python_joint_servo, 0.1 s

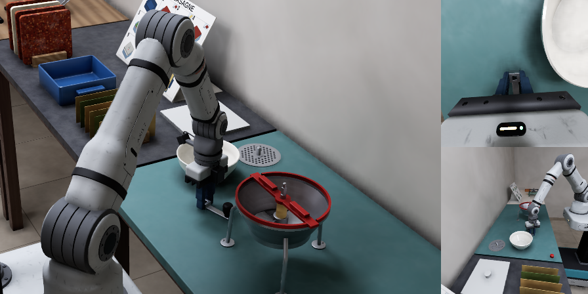R joints -34 44 104 1 33 -76, 502 297 836, -1 0 -100, 94 33 0, 22. Torso joints 517. Camera -315 -996 1880, 48 72 -50, 85 -52 5
arm.servo_j([-0.589, 0.759, 1.815, 0.011, 0.570, -1.330])
arm.gripper.move(0.022)
torso.move(0.517)

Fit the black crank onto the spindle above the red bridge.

arm.servo_j([-0.589, 0.749, 1.816, 0.011, 0.579, -1.330])
arm.gripper.move(0.000)
